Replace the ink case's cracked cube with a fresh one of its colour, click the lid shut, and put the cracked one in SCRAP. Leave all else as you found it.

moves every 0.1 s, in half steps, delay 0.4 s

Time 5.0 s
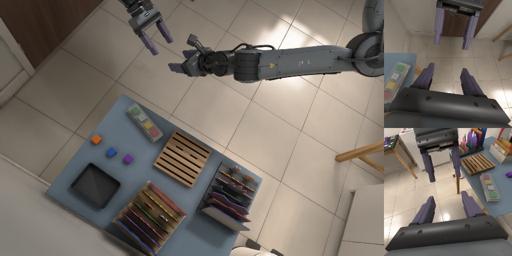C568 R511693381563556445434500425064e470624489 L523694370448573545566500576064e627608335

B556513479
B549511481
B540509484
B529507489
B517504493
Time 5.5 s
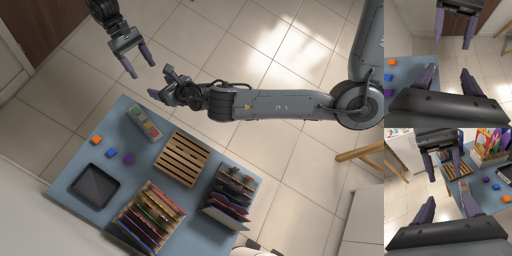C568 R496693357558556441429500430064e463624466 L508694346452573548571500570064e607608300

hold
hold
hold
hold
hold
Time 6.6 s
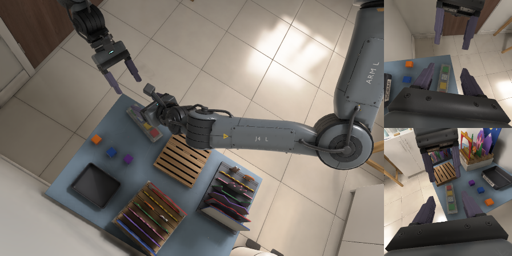C568 R489693347556556439426500432064e460624457 L500694335454573550574500568064e597608286

R500552500e502544496 L500550500e498546504
R500546500e501542498 L502544501e499542502
R500540500e500540500 L500540500e500540500
R500540500e500540500 L500540500e500540500
R500538500e500540500 L500540500e500540500
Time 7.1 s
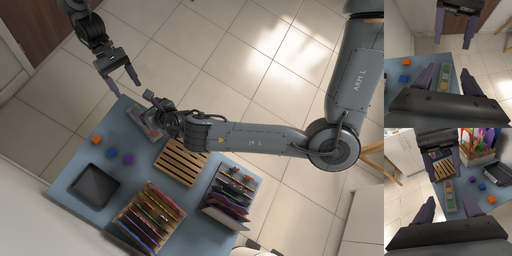C568 R489704347556556439426500432064e460633456 L500704335454573550574500568064e597618286

R500538500e500540500 L500538500e500538500
R500536500e499538502 L500536500e501538498
R500526500e498536506 L500526500e504534495
R500510500 L500510500
hold
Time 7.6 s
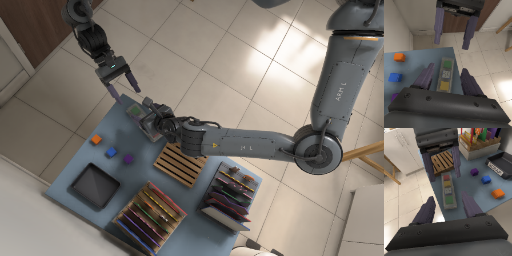C568 R489716347556556439426500432064e460645456 L500716335454573550574500568064e597629286

hold
hold
hold
hold
hold
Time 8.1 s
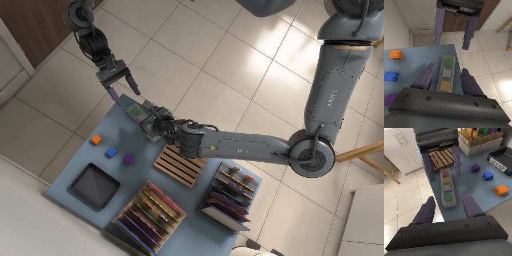C568 R489718347556556439426500433064e460649457 L500719335454573550574500568064e597633286

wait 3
R506518496500500500497e489498491 L491512511500500500496
R512536492e481498479 L482524523
R509548493e478498471 L477534529
R509554493e479500467 L477540527
R504546495e484502471 L484536522
R501534498e490502478 L490526513
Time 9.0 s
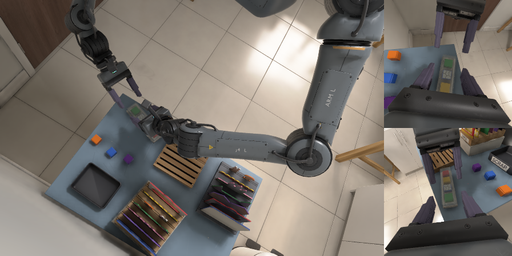C568 R491723346556555439426500432064e458649455 L497722338454573550574500568064e595635287

R500518500 L495514507
hold
L501502498
hold
R500500500500500500475 L500500500500500500473
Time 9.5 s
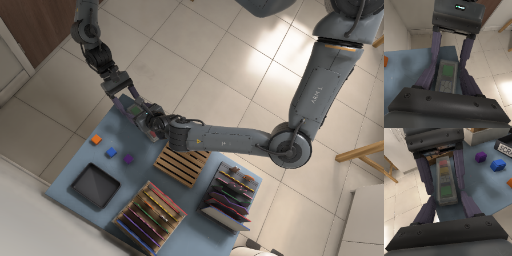C568 R492732345556555439426500432061e454649448 L494729343454573550574500567060e589640292

R500500500
hold
hold
hold
hold
hold
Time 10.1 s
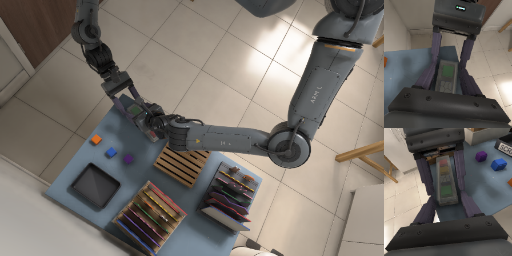C568 R492732345556556439426500432054e454649448 L494729343454573550574500568058e589640292

hold
R500504500502500501500 L500496500
R500508500e492496492 L500490500
R498508499504500502500 L498480499
R497508501503500503506 L497472501500500500500
R499504502502500501500 L500478500
R501500503e491496501 L502480501
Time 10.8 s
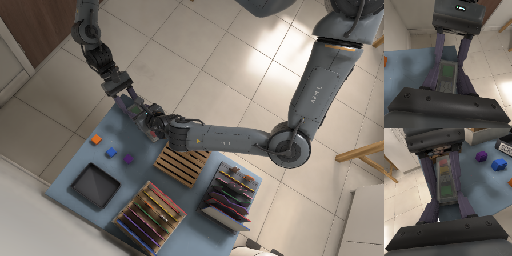C568 R492732344557555439426500432045e454649448 L494729342454574550574500568042e589640292

R501500503500500500500e491496501 L500486500
hold
hold
hold
hold
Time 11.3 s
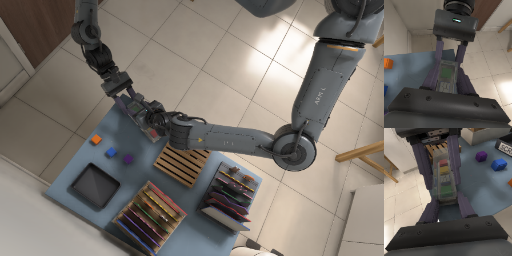C568 R492732345556556439426500432046e452648448 L494723342454574550574500568042e590638290

hold
R500500500500500500514 L508484492
L520468478
L540470452
L557480433
L564482425
R500498500 L562484431
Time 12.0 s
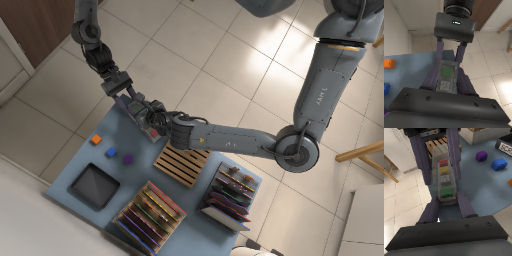C568 R492732345556556439427500432046e452648448 L497719339454574550574500568042e593636287

R497484501503500503500e485488504 L549490447
R500468500508500506484e473476506 L531494463
R505456493513500510500e473478502 L515496480
R516454483515500515500
R530474469515500515500
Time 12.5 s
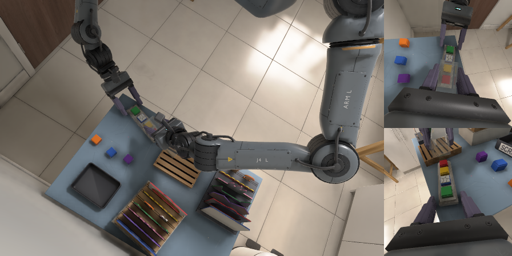C568 R492731345556557439427500432060e451647448 L512715322454574550573500568042e608626281

R538498457514500513500
R536506461511500509500
R524506475506500507500
R510504491503500503500
hold
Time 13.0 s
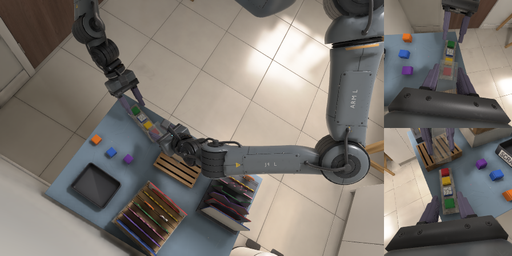C568 R497723338548571448426500432044e448646443 L513714320454574550574500568042e610625281

R501500498
hold
hold
hold
R501508498
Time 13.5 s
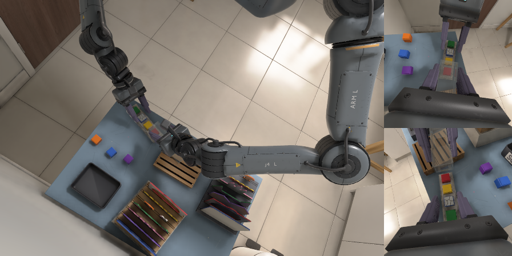C568 R501724335546574450426500432044e450648438 L514714320454574550574500568042e610625281

R503518497
R504520495
R504516495
R503508497
R503502499500500500475
hold
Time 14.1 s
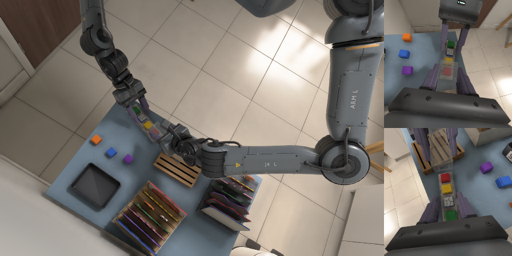C568 R501726334546574450426500432044e451649437 L514714320454574550574500568042e610625281

R501500498
hold
hold
hold
hold
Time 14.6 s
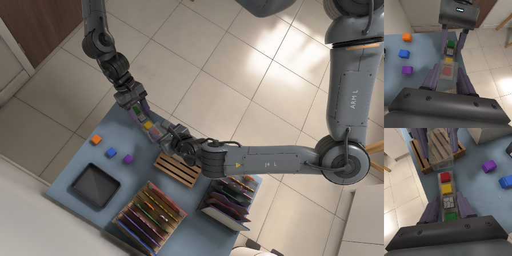C568 R502728334546574450426500432041e451650436 L514714320454574550574500568042e610625281

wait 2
R500480500
R494460498
R468456488500504500500
R440464477500510500500
R420478468500516500500
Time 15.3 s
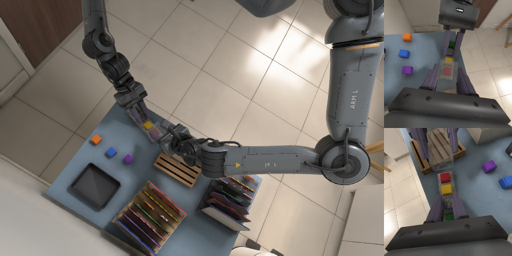C568 R502728334546574450426500432025e451649437 L514714320454574550574500568042e610625281

R411494464500518500500
R416510468500516500500
R429522474500514500500
R459534485
R485540494
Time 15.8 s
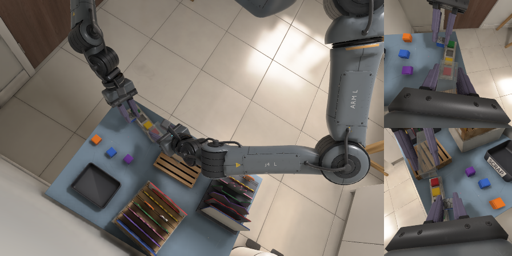C568 R485719327540574446420500441025e445645436 L514714320454574550574500568042e610625281

R498540499500502500500e519514491
R500534500500502500519e518514494
R502520501
hold
hold
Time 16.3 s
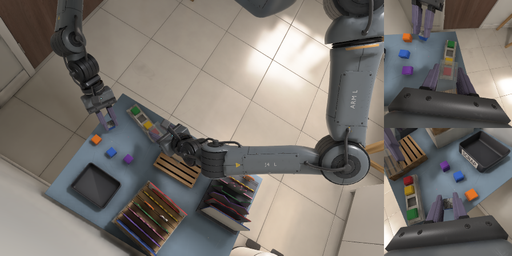C568 R475728323537574443416500446025e447647432 L514714320454574550574500568042e610625281

hold
hold
hold
hold
R498478499500498500500
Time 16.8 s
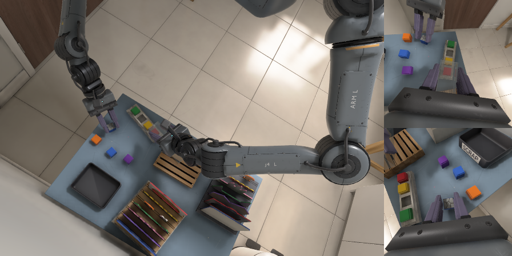C568 R475730323536574443416500446044e448648431 L514714320454574550574500568042e610625281

R499458491500496500504
R501458461498488499500
R507470431499478497500
R509484413499472497500
R508500414496472498500
R506518444498480499500
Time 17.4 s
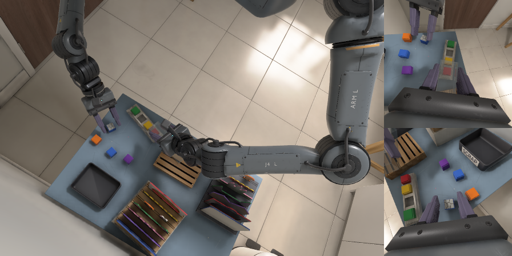C568 R475725322538574444417500444044e445646429 L513714320454573550574500568042e610625281

R504528476500490500500
R501522494
hold
hold
hold
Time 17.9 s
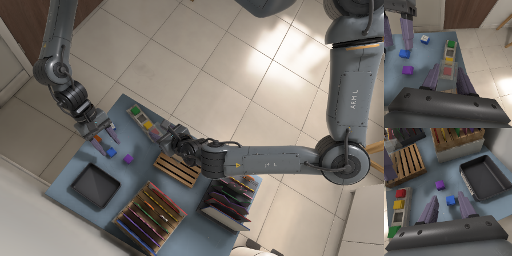C568 R477724303551572452431500428048e448643403 L514714320454574550574500568042e610625281

hold
hold
R503508499500500500494e499496493
R505516498e501494487
R506518496e504496486
R504516495e503498488
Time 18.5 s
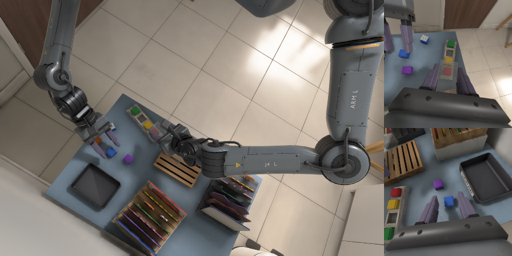C568 R477726302551572452431500427048e448643402 L514714320454574550574500568042e610625281

Re499498491
R501502498500500500477
R501500498e494494498
Re493492497
hold
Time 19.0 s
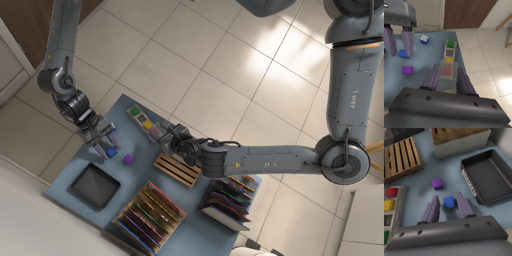C568 R478730302551572452431500427035e448642399 L514714320454574550574500568042e610625281

hold
hold
hold
hold
R500478500e484490506
R504458502e469480517
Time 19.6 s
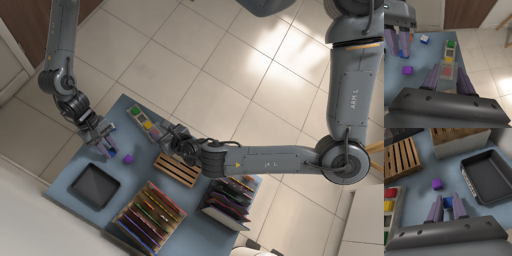C568 R478730301551572452431500427025e447641399 L514714320454574550574500568042e610625281

R511448515500502500500
R524450534
R542470559501502498500
R554492573501504498500
R561500582500506500500
R561500582
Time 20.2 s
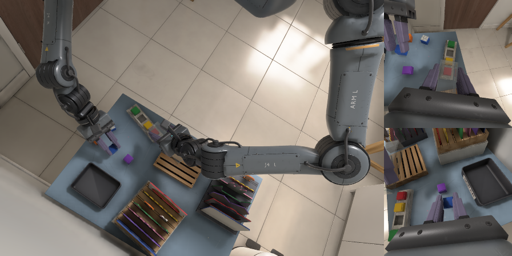C568 R482719307550572452431500428025e441638406 L514714320454574550574500568042e610625281

R558502579498504499500
R551504570499504497500
R536516548
R518526525500502500500
R506518507
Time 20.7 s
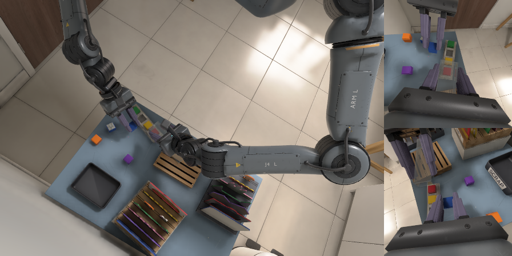C568 R498719329548572449427500431025e440641427 L514714320454574550574500568042e610625281

R501506503
hold
hold
hold
R497508501
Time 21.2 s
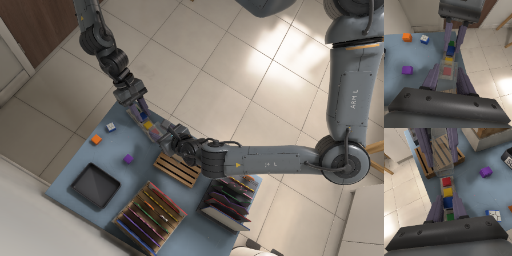C568 R502723334547572449426500432025e441642433 L514714320454574550574500568042e610625281

R497518503
R498520504
R497516501
R498514499
R500514500
hold
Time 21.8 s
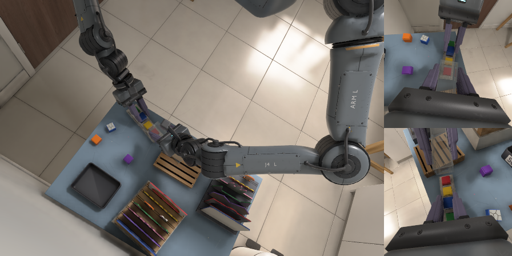C568 R502725334548572449427500432025e442643433 L514714320454574550574500568042e610625281

R500502500
hold
R500500500
R500500500500500500517
hold
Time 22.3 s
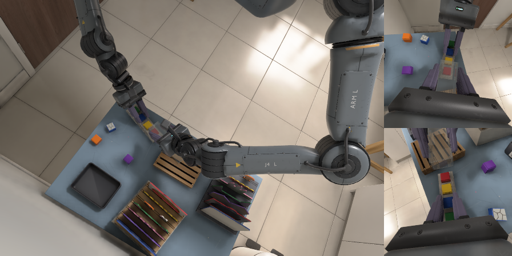C568 R501728334548572449427500432025e443644432 L514714320454574550574500568042e610625281

hold
hold
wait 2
R500498500
R498482499
R493466497500500500506
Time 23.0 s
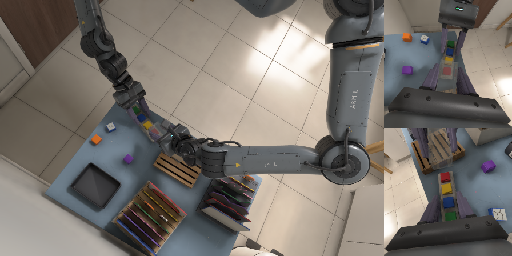C568 R501728334548572449427500432042e443644432 L514714320454574550574500568042e610625281

R468462488498506499500
R440470479496512498500 L497500501
R420484473495514496500 L487502514
R412496471495516496500 L476504527
R416506473495516496500 L462508543
R428516476495514496500 L452510556
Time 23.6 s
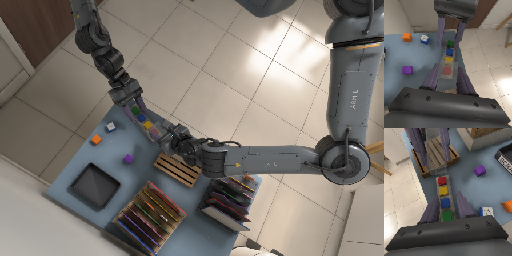C568 R494721332546571446424500436042e439640434 L513714320454574550574500568042e610625281

R456526486496508498500 L445510563
R483530495 L445510563
R498520499500502500500 L452518558
L458526547
L472530529
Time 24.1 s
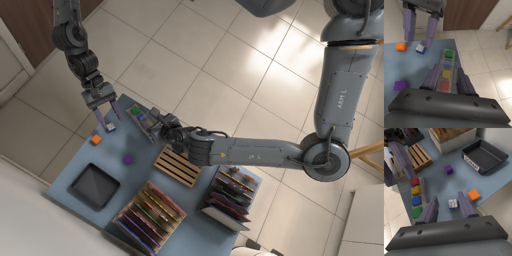C568 R474723325541567438416500445048e438639433 L502717332454573550574500568042e600631284

L489528511
L501518503
hold
hold
hold
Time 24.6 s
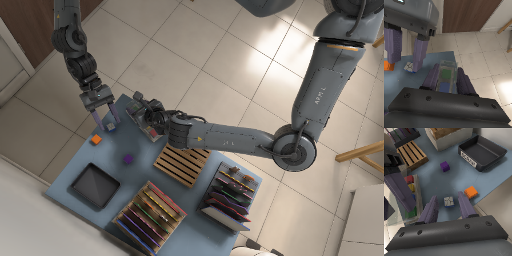C568 R474726325540567437416500446048e439640433 L493723343454574550574500568042e589638290

hold
L496508498505500493500
L493516497509500484500
R498500499 L493516497510502482500
L496514498508502486500
L503508497504500491500
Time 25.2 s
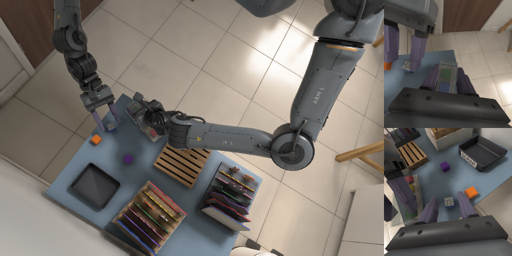C568 R474726325540567437416500446048e439640433 L493725343456574551573497568042e588638291

L507502494
L507500494503500503500
L505500498506498507500
L506502501
L505502504499500502500
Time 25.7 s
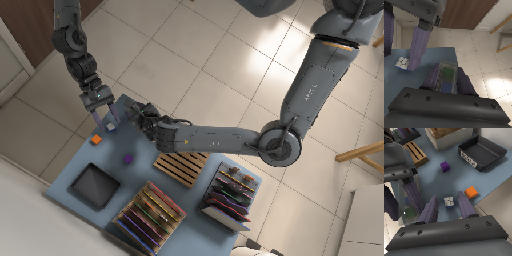C568 R474726325540567437416500446048e439640433 L493728342464575556573486567042e582638291

L502502505492500508500
L505504504487500514500
L506506502489500515500
L504506502492500509500
L500504500496500505500
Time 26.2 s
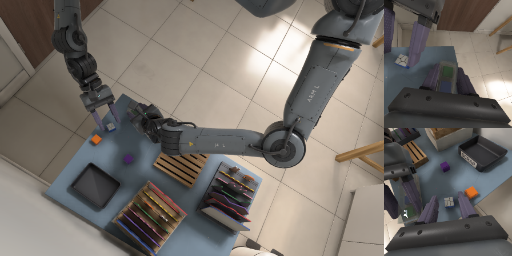C568 R474726325540567437416500446048e439640433 L494728342459573555573490567042e585639292

hold
hold
L500506500
L500512500
L500516500
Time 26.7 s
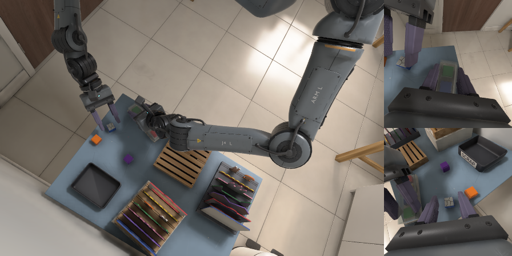C568 R474726325540567437416500446048e439640433 L494729343454573550574500568042e589640292

L500520500
L500522500
hold
L502524501
L502522501
L502512501
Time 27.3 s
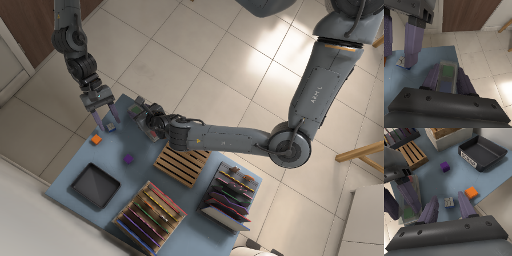C568 R474726325540567437416500446048e439640432 L494729343454573551574500568042e589640292

L502502501
L502494501
L500488500
L498488499
L498494499
hold
